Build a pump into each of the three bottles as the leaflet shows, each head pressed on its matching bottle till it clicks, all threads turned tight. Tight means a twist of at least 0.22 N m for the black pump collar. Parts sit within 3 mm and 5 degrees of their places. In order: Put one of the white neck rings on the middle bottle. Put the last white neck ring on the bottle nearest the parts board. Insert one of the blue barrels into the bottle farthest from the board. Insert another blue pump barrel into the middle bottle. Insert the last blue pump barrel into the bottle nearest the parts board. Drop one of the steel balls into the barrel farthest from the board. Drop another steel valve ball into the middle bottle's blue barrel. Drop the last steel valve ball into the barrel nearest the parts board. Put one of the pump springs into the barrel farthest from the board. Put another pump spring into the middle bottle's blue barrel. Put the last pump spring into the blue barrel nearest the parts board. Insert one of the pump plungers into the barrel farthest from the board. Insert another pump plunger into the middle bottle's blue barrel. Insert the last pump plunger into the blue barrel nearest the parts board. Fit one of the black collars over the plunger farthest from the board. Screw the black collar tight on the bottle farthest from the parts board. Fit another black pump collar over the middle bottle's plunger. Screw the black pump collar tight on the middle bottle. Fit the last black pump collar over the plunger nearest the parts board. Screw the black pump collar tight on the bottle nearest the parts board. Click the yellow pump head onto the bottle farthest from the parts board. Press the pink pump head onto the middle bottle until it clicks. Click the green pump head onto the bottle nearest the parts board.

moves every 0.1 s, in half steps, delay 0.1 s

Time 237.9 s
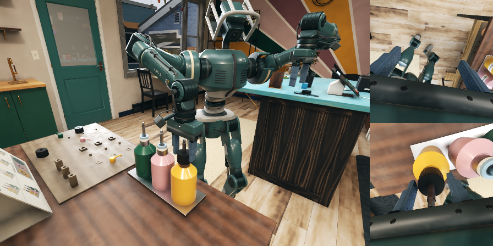C523 R500582375500600500419500558057e460500431 L614532430500600500426500433110e668486481

R500500500500384500500
R500500500498384499500e495502503
R498502499500414500500
R500500500500460500500
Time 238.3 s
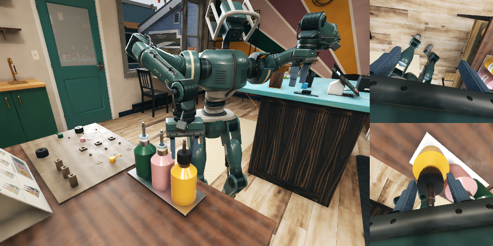C523 R500582375500600500402500478057e459501431 L614532430500600500426500433110e668486481

hold
hold
R500500500500500500495
hold
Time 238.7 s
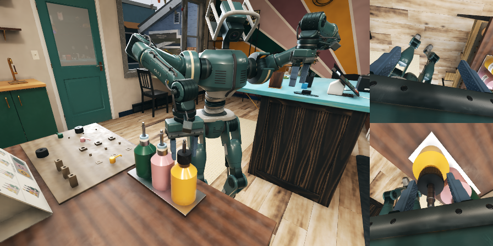C523 R500582375500600500405500469057e459501431 L614532430500600500426500433110e668486481

R500500500500500500495
R500500500500502500495
R500500500500502500495
R500500500500500500495
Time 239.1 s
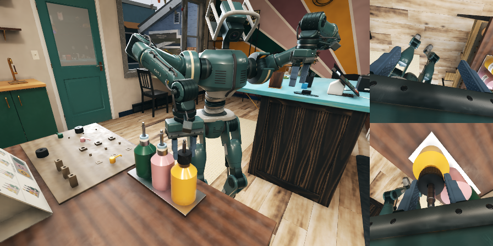C523 R500582375500600500405500470046e459501431 L614532430500600500426500433110e668486481

R498500499500500500495
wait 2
R498500499500530500500
R498500499500576500500
R498500499500606500500
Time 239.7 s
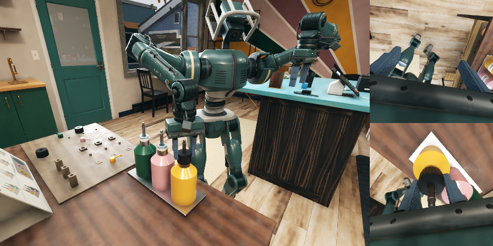C523 R500582375500600500403500477045e460501431 L614532430500600500426500433110e668486481

R498500499500616500500
R498500499500618500500
R496500499500618500500
R496500499500618500500
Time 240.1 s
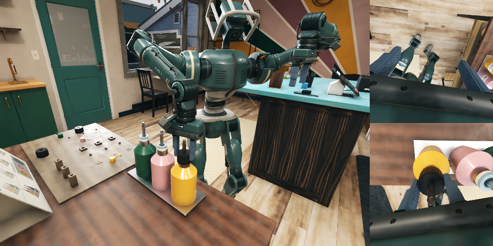C523 R500583375500600500417500556045e462497431 L614532430500600500426500433110e668486481

R496500499500618500500
R496500499500618500500
R496500499500618500500e521476500
R496500499500618500500
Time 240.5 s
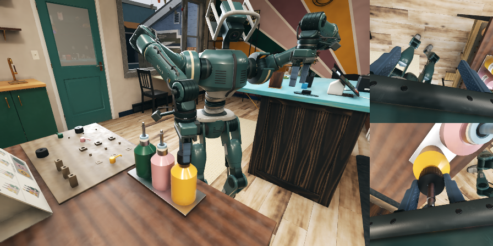C523 R500583375500600500489500599045e464494431 L614532430500600500426500433110e668486481

R496500499500616500500e506492500
R496500499500618500500e496504501
R496500499500618500500
R496500499500618500500e496502501
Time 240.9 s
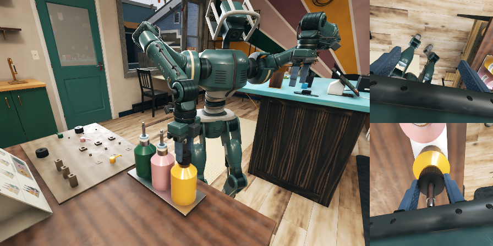C523 R500583375500600500568500573045e467492431 L614532430500600500426500433110e668486481

R496500499500618500500
R496500499500618500500e496502501
R496500499500618500500
R496500499500618500500e498502501
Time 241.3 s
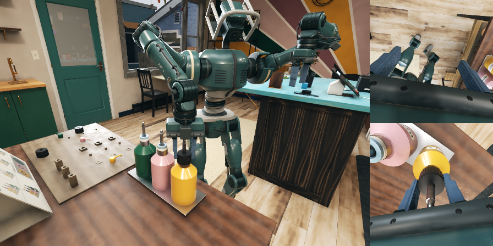C523 R500583375500600500600500495045e467492430 L614532430500600500426500433110e668486481

R498500499500618500500e495504503
R498500499500618500500e498502501
R498500499500616500500e496502501
R498500499498616499500
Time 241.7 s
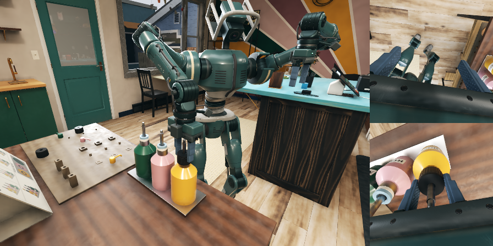C523 R500583375500600500560500420045e467492430 L614532430500600500426500433110e668486481

R498500499498618499500e499498502
R498500499500618500500
R498500499500616500500
R498500499500586500500
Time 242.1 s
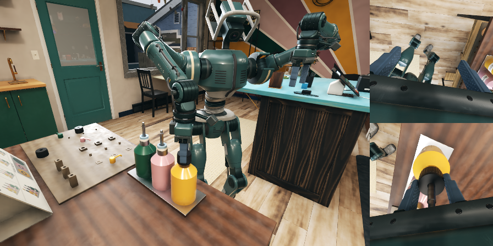C523 R500583375500600500478500402045e467491430 L614532430500600500426500433110e668486481

R496500499500540500500
hold
hold
R500500500500500500500
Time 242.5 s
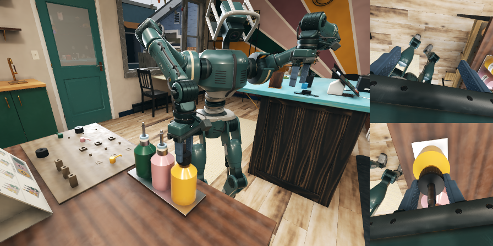C523 R500583375500600500442500418045e470489430 L614532430500600500426500433110e668486481

hold
hold
hold
R498500499500500500512
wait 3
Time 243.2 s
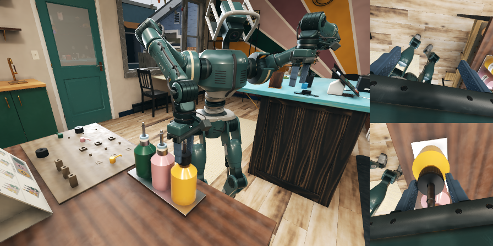C523 R500583375500600500442500418057e470489430 L614532430500600500426500433110e668486481

R502500501500494500500
R502500501500456500500
R500500500500412500500
R500500500500390500500
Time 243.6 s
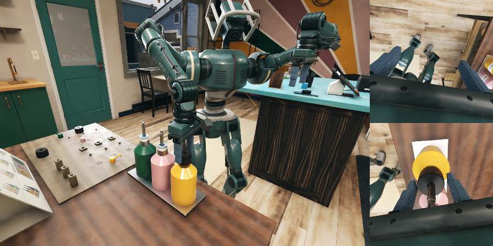C523 R500583375500600500454500411057e469490430 L614532430500600500426500433110e668486481

R500500500500384500500
R500500500500384500500
R500500500500384500500
R500500500500384500500
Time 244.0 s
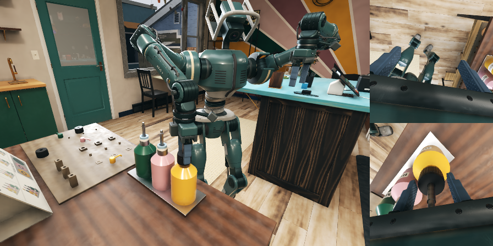C523 R500583375500600500535500407057e464495431 L614532430500600500426500433110e668486481

R500500500500384500500
R500500500500384500500
R500500500500384500500
R502500501500384500500
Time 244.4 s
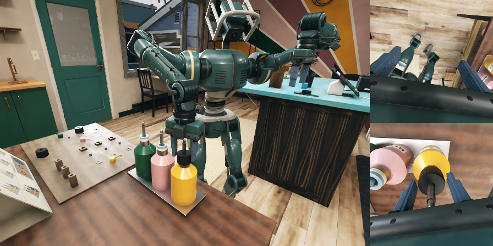C523 R500583375500600500594500466057e461499431 L614532430500600500426500433110e668486481

R500502500500384500500
R500500500500384500500e500500500
R500500500500384500500
R502500501500384500500e499498502
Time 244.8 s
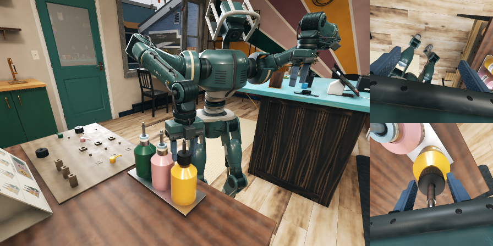C523 R500583375500600500587500550057e460501431 L614532430500600500426500433110e668486481

R500500500500384500500e502496501
R500500500498384499500
R500500500498384499500e500498500
R500500500500384500500
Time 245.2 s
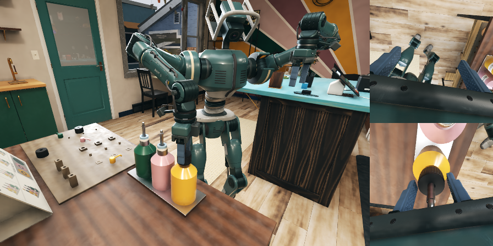C523 R500583375500600500518500598057e460501431 L614532430500600500426500433110e668486481

R500498500499384502500e500500500
R498500499499384502500e502496501
R500500500500382500500e504494501
R500500500500382500500
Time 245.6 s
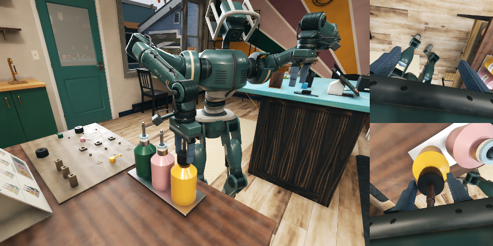C523 R500583375500600500437500578057e460500431 L614532430500600500426500433110e668486481

R500500500500384500500e500500500
R500500500500384500500
R501500498498390499500e498502501
R500502500500428500500
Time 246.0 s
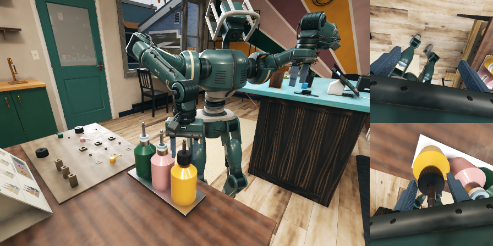C523 R500583375500600500400500502057e460500431 L614532430500600500426500433110e668486481

R500500500500472500500
hold
hold
R500500500500500500495
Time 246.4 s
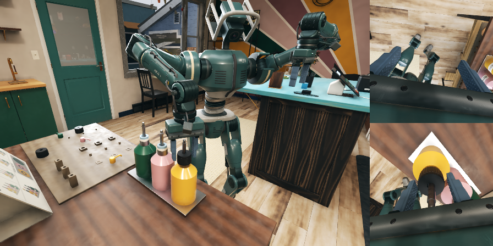C523 R500583375500600500405500469057e460501431 L614532430500600500426500433110e668487481

hold
R500500500500500500495
hold
R500500500500500500495
